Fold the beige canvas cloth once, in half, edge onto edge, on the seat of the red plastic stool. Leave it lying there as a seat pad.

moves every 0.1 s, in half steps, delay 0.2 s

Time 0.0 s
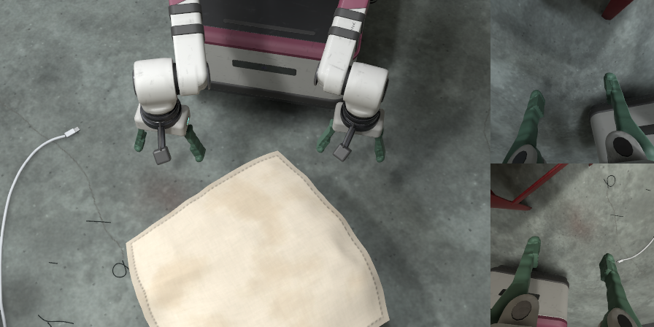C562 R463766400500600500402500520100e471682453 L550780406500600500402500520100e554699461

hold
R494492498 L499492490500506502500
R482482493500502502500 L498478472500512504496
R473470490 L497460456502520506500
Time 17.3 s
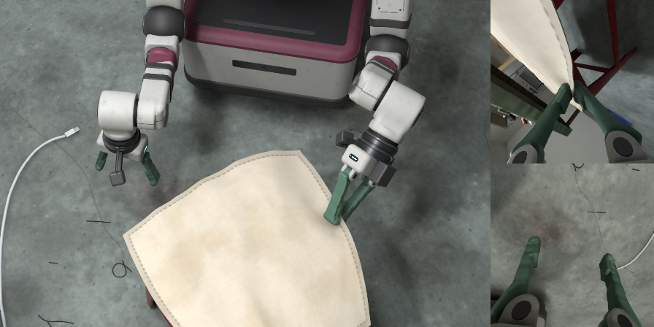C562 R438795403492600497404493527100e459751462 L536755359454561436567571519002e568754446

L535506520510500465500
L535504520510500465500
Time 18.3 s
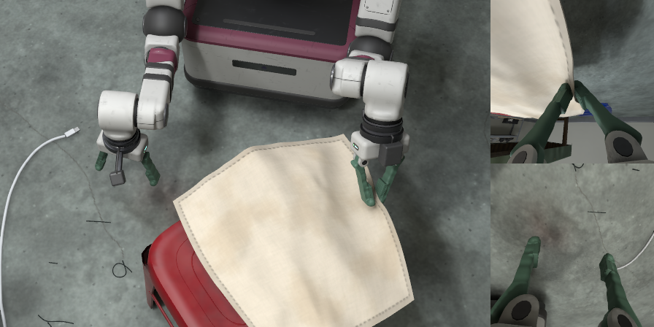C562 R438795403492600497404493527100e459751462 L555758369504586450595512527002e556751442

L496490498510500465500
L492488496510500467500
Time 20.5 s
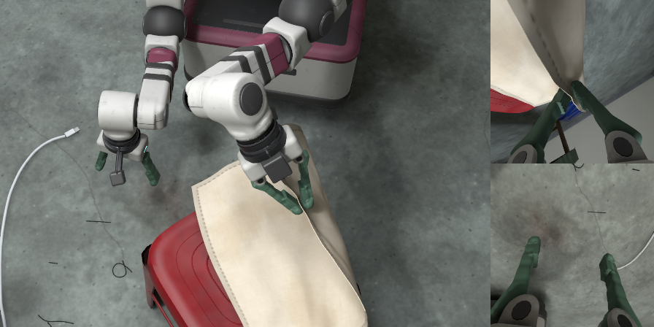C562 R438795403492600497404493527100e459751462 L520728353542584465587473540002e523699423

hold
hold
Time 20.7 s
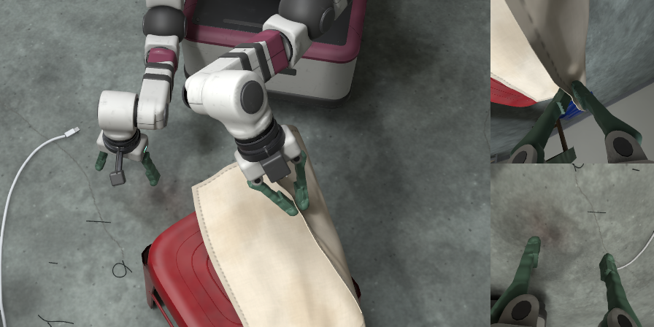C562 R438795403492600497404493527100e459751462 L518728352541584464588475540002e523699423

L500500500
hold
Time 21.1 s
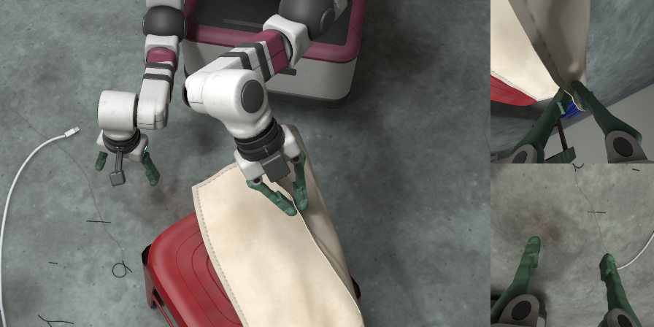C562 R438795403492600497404493527100e459751462 L518728352540584464588476541002e523699423

L468512494495504516500
L452520491491506521500
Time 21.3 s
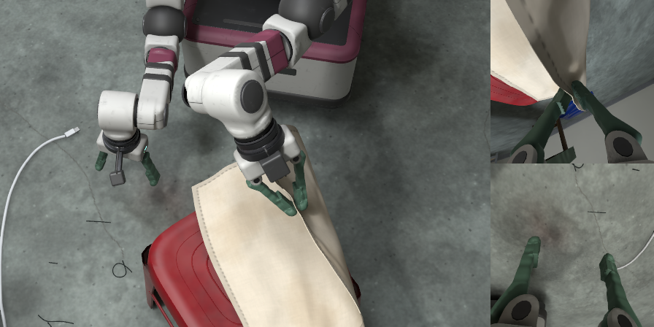C562 R438795403492600497404493527100e459751462 L518728352540584464588476541002e523699423

L443524489488506527500
L439526486486506531500
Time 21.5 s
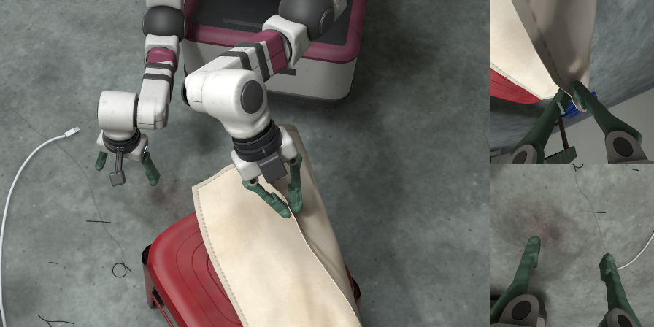C562 R438795403492600497404493527100e459751462 L515729351535586462590481540002e523700423

L439526486486506533500
L439532486488506531500
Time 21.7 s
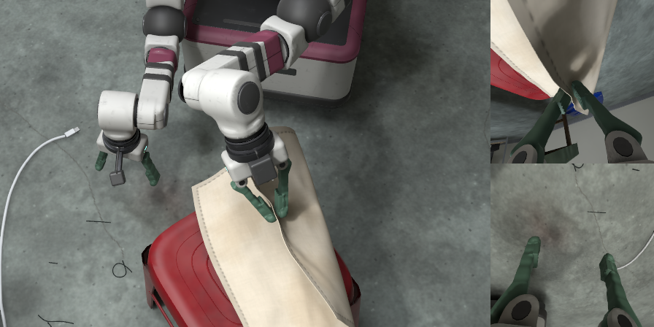C562 R438795403492600497404493527100e459751462 L507733350523587457592495538002e523704425

L441536484488506531500
L447540485488504529500
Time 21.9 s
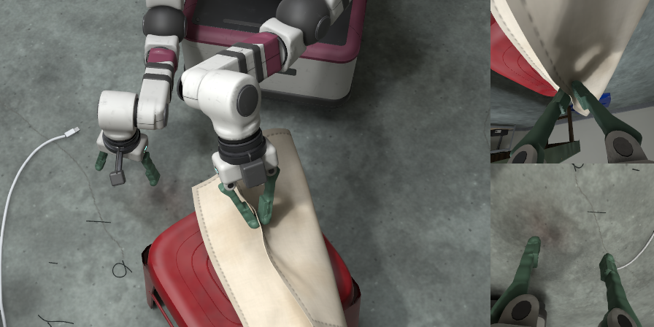C562 R438795403492600497404493527100e459751462 L500736348511587452593508536002e522706426

L453544485488502527500
L461544488490500525500
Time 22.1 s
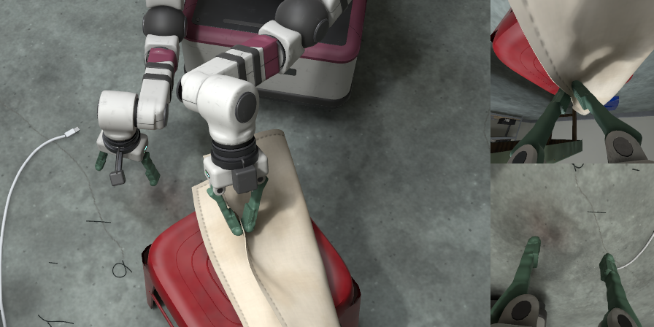C562 R438795403492600497404493527100e459751462 L494740347500585448592520534002e522709427

L469538488491500521500
L477528491493500516500
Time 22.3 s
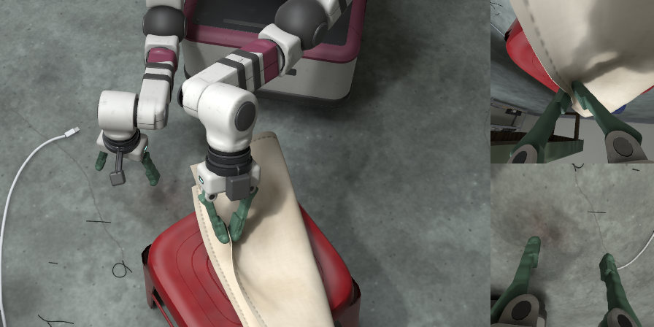C562 R438795403492600497404493527100e459751462 L490744346494584446590528533002e522711427

L484518495495500510528
L492508498
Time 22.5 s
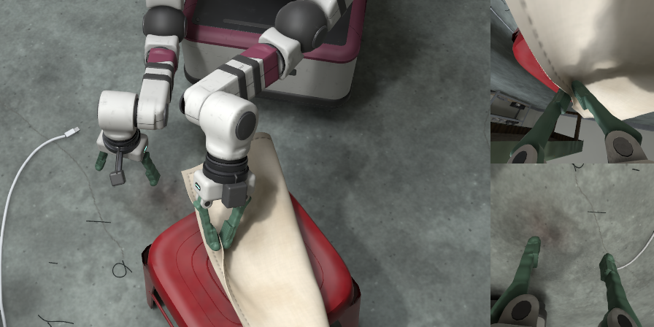C562 R438795403492600497404493527100e459751462 L486749344486581442587537532002e522714428

hold
L500500500
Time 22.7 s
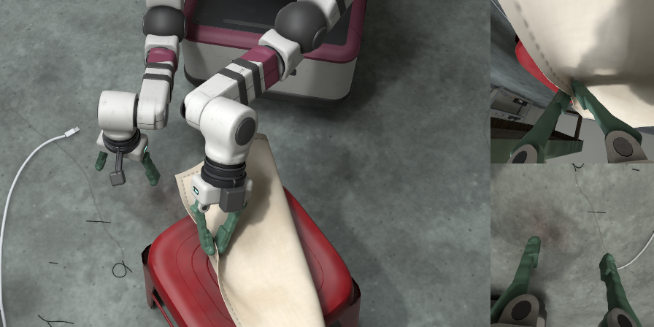C562 R438795403492600497404493527100e459751462 L485750344484579441586540531002e522714429

hold
hold
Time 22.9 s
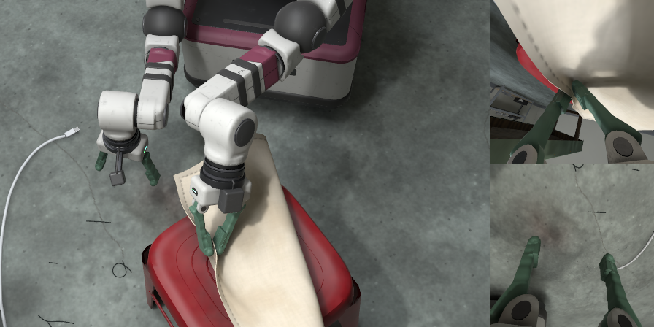C562 R438795403492600497404493527100e459751462 L484750343484579441586540531003e522714429

hold
hold
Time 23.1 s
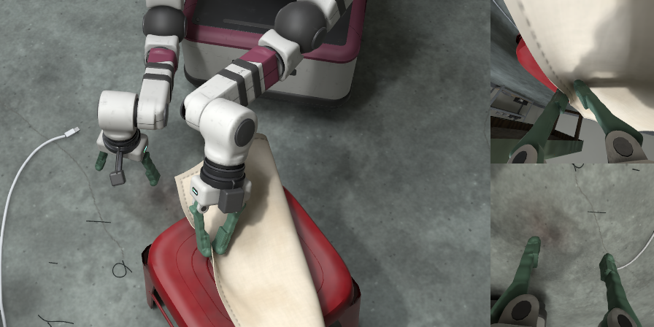C562 R438795403492600497404493527100e459751462 L484750343484579441586541531015e522714429

L502508500502500500500
hold
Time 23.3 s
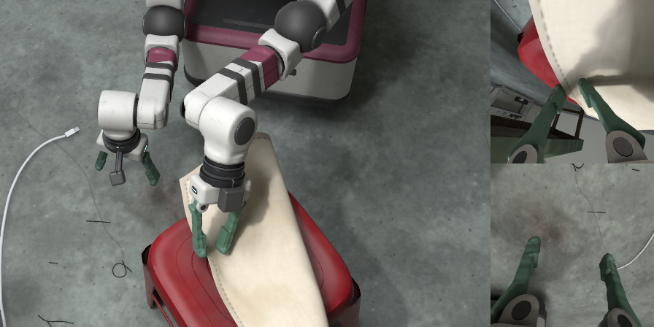C562 R438794403492600497404493527100e459751462 L484749343484579441586541531027e522714429

hold
hold
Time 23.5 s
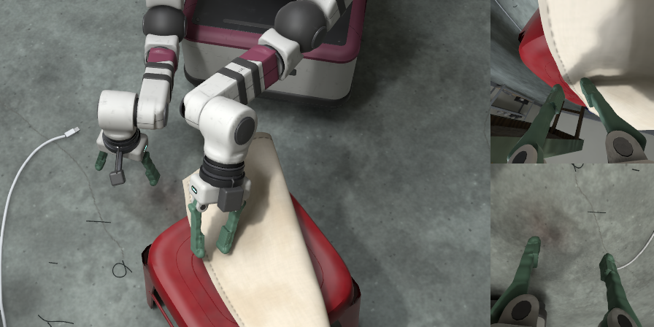C562 R438794403492600497404493527100e459751462 L484749343483579441586541531029e522714429

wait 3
L508508502
L514508505
L518508505
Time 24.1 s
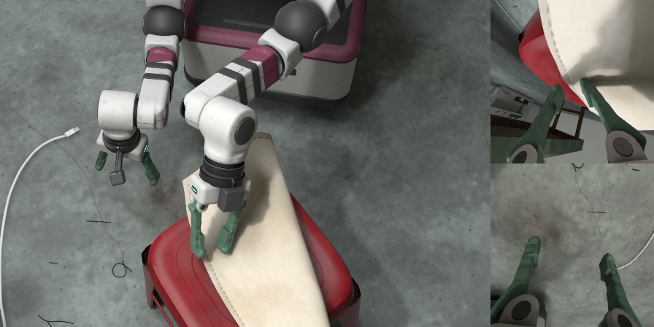C562 R438794403492600497404493527100e459751462 L484749343483579441586541531029e523715429

L516508505
L512508505
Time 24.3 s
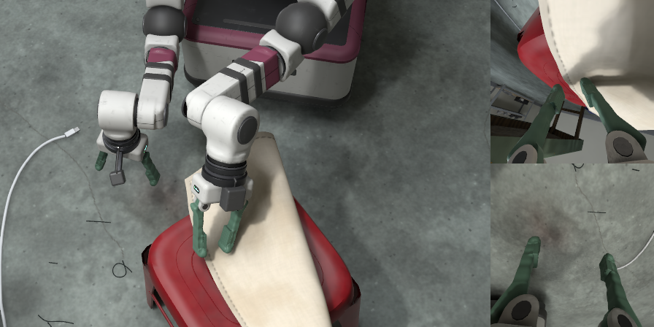C562 R438795403492600497404493527100e459751462 L486749344483579441586541531029e523717429

hold
hold
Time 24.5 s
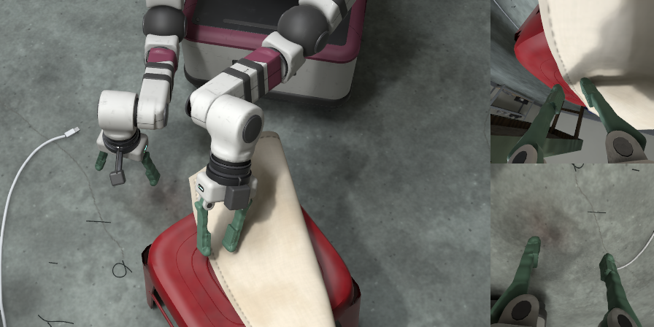C562 R438794403492600497404493527100e459751462 L487749344483579441586541531029e524718429

hold
L498508496502502500500
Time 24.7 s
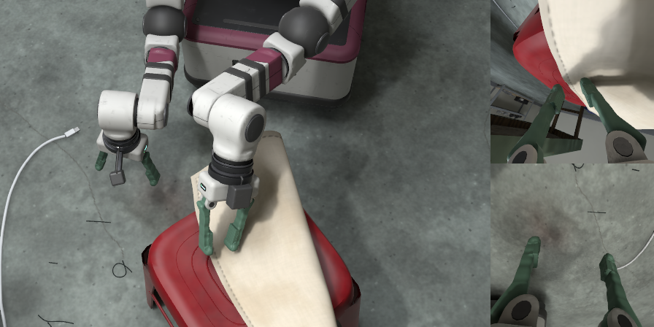C562 R438794403492600497404493527100e459751462 L487749344483579441586541531029e524719429

L495510490500504504500
L489510483500504508500
